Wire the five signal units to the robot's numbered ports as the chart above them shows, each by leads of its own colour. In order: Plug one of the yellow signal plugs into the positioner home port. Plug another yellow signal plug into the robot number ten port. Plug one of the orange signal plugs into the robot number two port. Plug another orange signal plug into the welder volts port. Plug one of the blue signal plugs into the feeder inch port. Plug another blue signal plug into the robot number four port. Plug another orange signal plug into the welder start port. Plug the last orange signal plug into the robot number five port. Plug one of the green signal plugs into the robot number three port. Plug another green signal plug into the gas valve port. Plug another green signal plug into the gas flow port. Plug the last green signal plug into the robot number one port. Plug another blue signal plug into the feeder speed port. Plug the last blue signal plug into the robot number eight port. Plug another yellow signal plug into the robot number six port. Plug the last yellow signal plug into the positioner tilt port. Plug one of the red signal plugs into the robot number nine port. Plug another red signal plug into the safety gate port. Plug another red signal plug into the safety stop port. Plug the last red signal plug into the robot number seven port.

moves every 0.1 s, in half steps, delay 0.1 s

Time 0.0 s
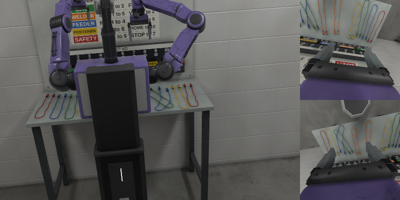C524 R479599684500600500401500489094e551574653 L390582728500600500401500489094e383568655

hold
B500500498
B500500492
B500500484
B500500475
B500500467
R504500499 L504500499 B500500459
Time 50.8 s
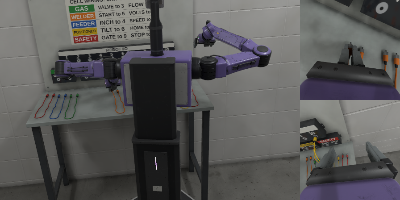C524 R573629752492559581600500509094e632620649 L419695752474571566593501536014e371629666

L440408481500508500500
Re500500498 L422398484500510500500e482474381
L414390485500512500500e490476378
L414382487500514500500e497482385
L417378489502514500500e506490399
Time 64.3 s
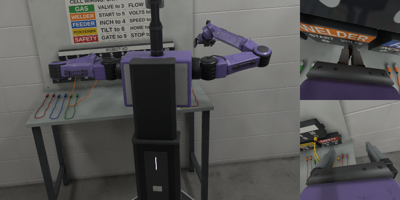C524 R573629752492559581600500509094e632620649 L396679770492572569599500511014e369627655

L501500496
hold
L501500496
R500500500
hold
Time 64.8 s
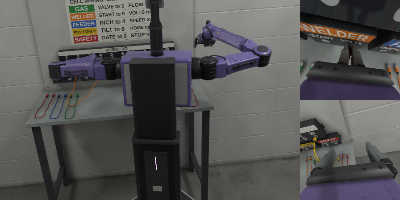C524 R573629752492559580600500509094e632620649 L396679770492571570599500511014e369627654

L501500496500500500516
hold
hold
hold
L501492494
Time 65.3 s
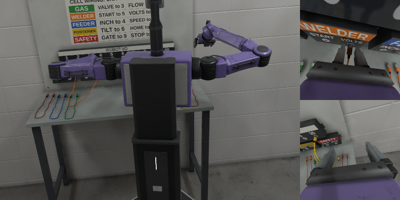C524 R573629752492559581600500509094e632620649 L396679769492571570599500511030e368627654

L503478485
L498452466
R502498498 L490426445
L476406427
L464396415e503504404
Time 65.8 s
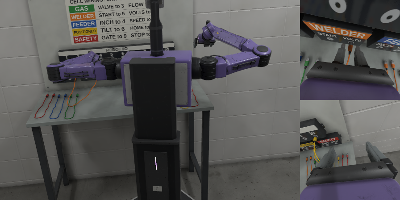C524 R573629752492559580600500509094e632620649 L395670762492571570599500511030e368628645

L455394413
L450398414
L447406420
L446418429
L442432439500498498500
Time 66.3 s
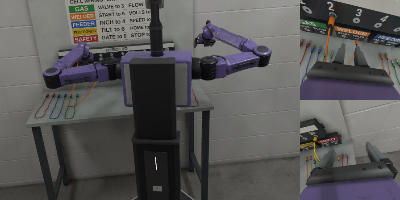C524 R573629752492559581600500509094e632620649 L385650746492571570599500511030e370630628

L438446450
L432460462
L428474473498498500500
L425490481
L427508489
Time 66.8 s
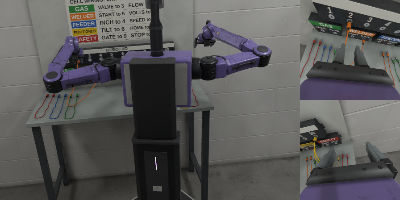C524 R573629752492559581600500509094e632620649 L374642739492571570599500512030e372631621

L430526495
L433544500e504502489
L440562505500498500500
L445578508
L447594512
